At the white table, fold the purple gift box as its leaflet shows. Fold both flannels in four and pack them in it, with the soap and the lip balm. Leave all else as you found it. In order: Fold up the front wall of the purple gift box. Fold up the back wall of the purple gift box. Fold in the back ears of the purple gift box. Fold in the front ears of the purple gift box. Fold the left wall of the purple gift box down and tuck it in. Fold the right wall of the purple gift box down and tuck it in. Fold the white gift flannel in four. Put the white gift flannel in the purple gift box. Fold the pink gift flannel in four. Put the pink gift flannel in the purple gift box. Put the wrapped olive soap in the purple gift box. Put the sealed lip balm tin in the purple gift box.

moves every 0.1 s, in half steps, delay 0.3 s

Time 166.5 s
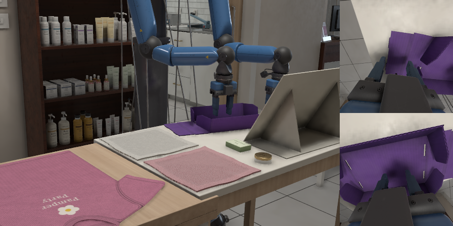C515 R557619666500600500407500462050e484556698 L615621690494600497408493461060e567557752

R503518501 L500514500
R502514499 L500512500
R500510500 L498508501
R500508500 L497504499
R500508500 L497502499
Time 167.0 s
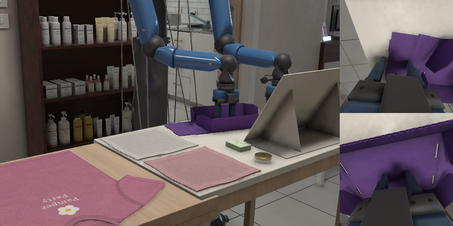C515 R560627667500600500407500462050e487556698 L616627690494600497408493461060e567557751

R500510500 L496502497
L496502497
L496502497
L494502496
L494502496
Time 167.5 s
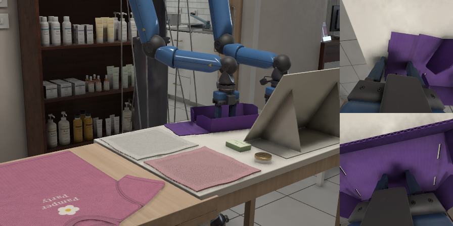C515 R560628667500600500407500462050e488555697 L615628690494600497408494461061e567557751

L496502497
L496502497
hold
hold
L496500497
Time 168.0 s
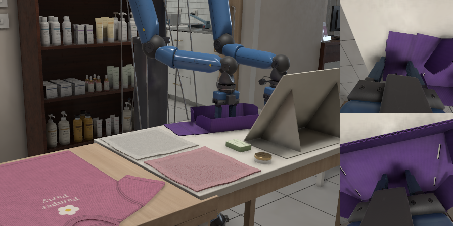C515 R560628667500600500407500462050e488555697 L614628690494600497408494461061e567557751

L496500497501502502500
L498498496
L498496496
L498494496
L498494496
L498494496
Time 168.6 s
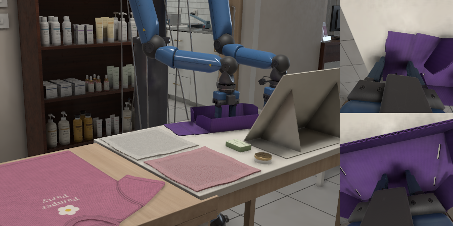C515 R560628667500600500407500462050e487556697 L614628690494600498408494462062e567557751

L498494496
L498492496
L498492496
L496492497
L496494497
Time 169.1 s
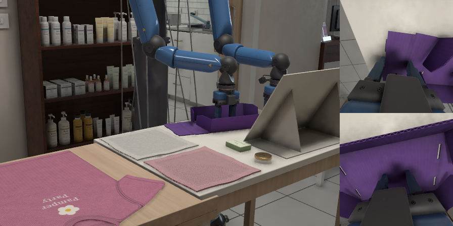C515 R560628667500600500407500462050e488556697 L614627690494600498408494462062e567557751

L498496496
hold
L498500496
hold
hold
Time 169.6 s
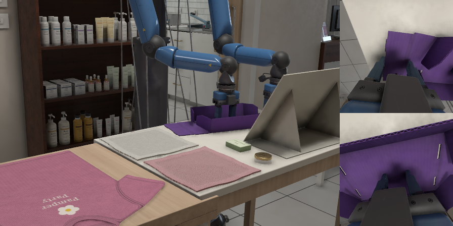C515 R560628667500600500407500462050e488556697 L614625689494600498408494462062e566557752

L498496496
L498490496
L496486497
L496482495
L494480496
L493480494
L491478495
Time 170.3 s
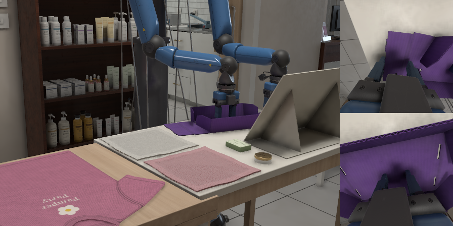C515 R560628667500600500407500462050e488555697 L613623689494600498408494462061e566557752

L490476494
L488474493
L488474493
L485476492
L483476493
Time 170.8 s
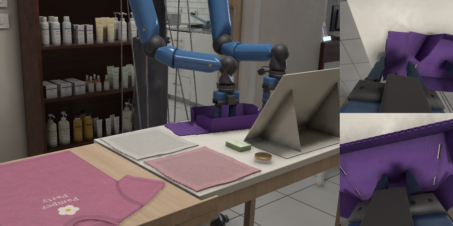C515 R560628667500600500407500462050e488555697 L611617689494600498408494462061e565557752

L482476491
L480476492
L480478490
L477480489
L477480489
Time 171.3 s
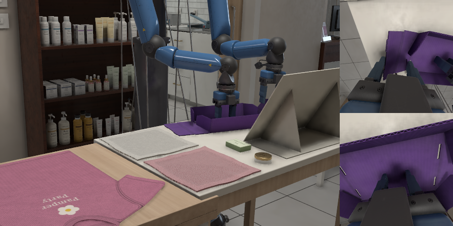C515 R560628667500600500407500462050e488555697 L607610687494600498408494462061e564558752

L475482490
L478486491
L482490491
L490496494
hold
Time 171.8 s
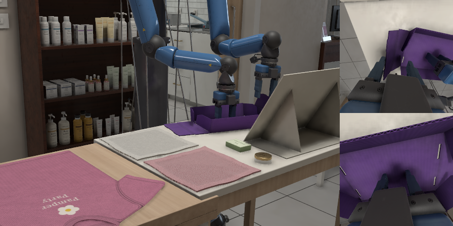C515 R560628667500600500407500462050e488555697 L601604684494600498408494462061e563558752

hold
L490494494
L479488488
L473490486499500498500
L473492486501500497500
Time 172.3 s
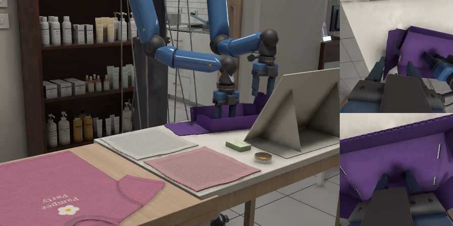C515 R560628667500600500407500462050e488555697 L599602683494600498408494462061e563558752

L472496487501500497500
L472500487501500497500
L472502489503500496500
L472502489503500496500
L472504489501500497500
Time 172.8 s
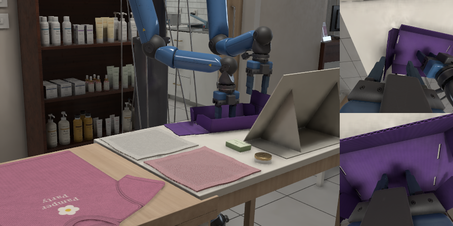C515 R560628667500600500407500462050e488555697 L592600680496600498408496462061e561558752

L474508488501500497500
L480508490501500497500
L485506492
hold
hold
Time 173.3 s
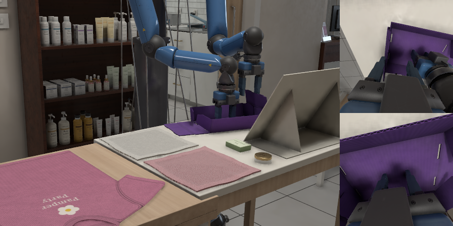C515 R560628667500600500407500462050e488555697 L584600677500600500408500462060e559558751

L499502498
hold
hold
hold
L522498509
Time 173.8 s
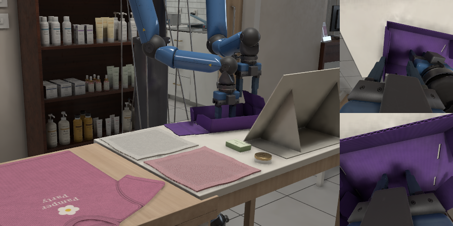C515 R560628667500600500407500462050e488555697 L582601676501600500408501462061e559558751

L543498520
L550504521
L553508519500498500500
L553512519
L551516518
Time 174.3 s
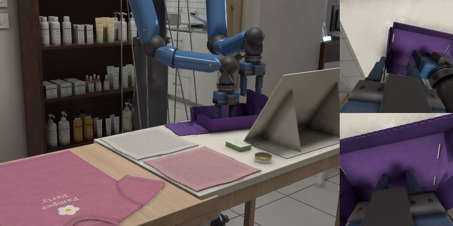C515 R560628667500600500407500462050e488555697 L588601679501600500408501462060e560558752

L544518517
L538516515500500500500
L533508513
L531498510
L531492510
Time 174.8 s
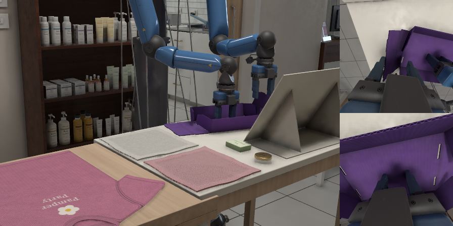C515 R560628667500600500407500462050e488555697 L601604684500600500408500461060e562558753

L535492512
L538490515
L543488515
L543488515
L542492513
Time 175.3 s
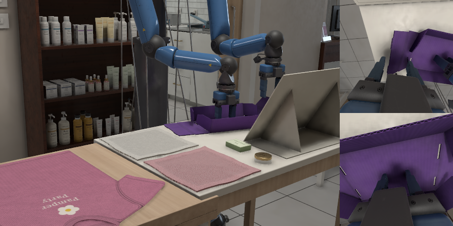C515 R560628667500600500407500462050e488555697 L610604688500600500408500461060e564558753

L539496512
L536502514
L533508513
L529510510
L518506505
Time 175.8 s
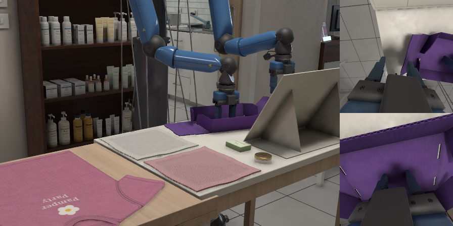C515 R560628667500600500407500462050e488555697 L620601693500600500408500461060e568557751

hold
hold
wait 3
L503502496
hold
hold
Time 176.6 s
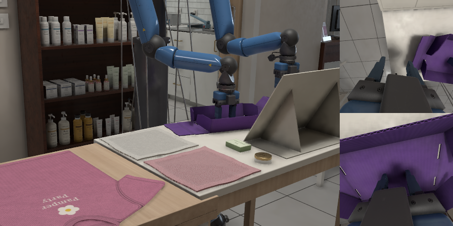C515 R560628667500600500407500462050e488555697 L625602695500600500408500461060e570557751

hold
L500512500
L498524501
L497526499
L496522497
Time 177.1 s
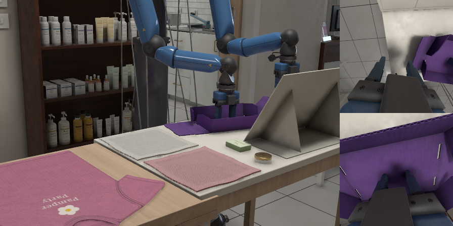C515 R560628667500600500407500462050e488555697 L625603694500600500408500461060e570556750

L496516497
L494512496
L491508495
L488504494
L483492493
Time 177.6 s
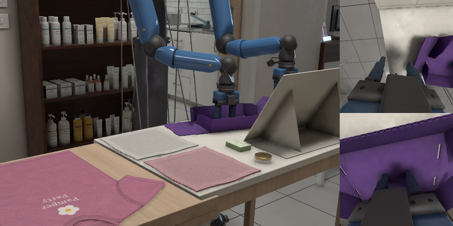C515 R560628667500600500407500462050e488555697 L624608694500600500408500461060e569557751

L477482489
L472480487
L468480484
L466482485
L465484483
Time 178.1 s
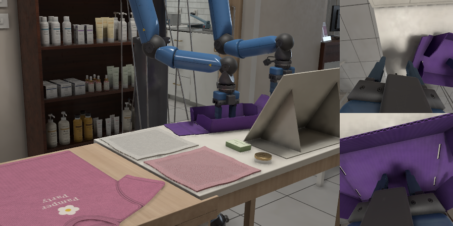C515 R560628667500600500407500462050e488555697 L619606692501600500408500461060e567557752

L464488484
L464490484
L464494484
L466496485
L469498486
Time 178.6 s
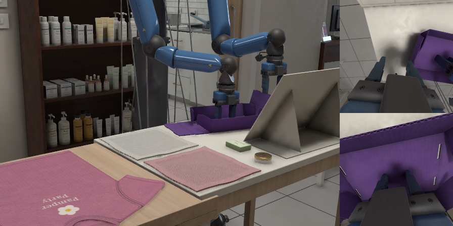C515 R560628667500600500407500462050e488555697 L610602688501600500408501461060e564557752

L471502485
L471504485
L471508485
L472512487
L477514489
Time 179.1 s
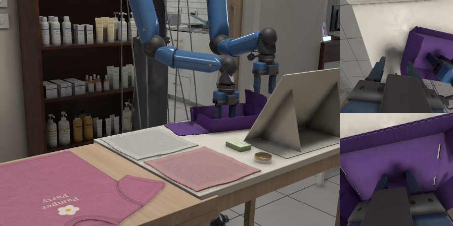C515 R560628667500600500407500462050e488555697 L600601684501600500408501461060e562558752

L480516490
L482520491
L485522492
L488524493
L490526494
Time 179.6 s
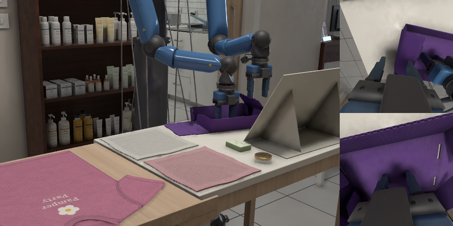C515 R560628667500600500407500462050e488555697 L593604681500600500408500461060e561558753

L493526494
L496524495
L496522497
L499518498
L502514499
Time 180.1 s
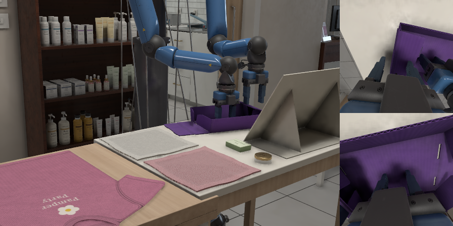C515 R560628667500600500407500462050e488555697 L590610680500600500408500461060e560558753

L502512499
hold
hold
hold
hold
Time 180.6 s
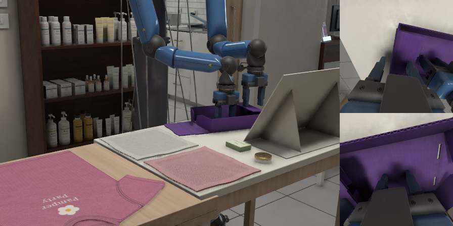C515 R560628667500600500407500462050e488555697 L590612680500600500408500461060e560558753

hold
hold
L503514501
L503520501502500499494
L503524501
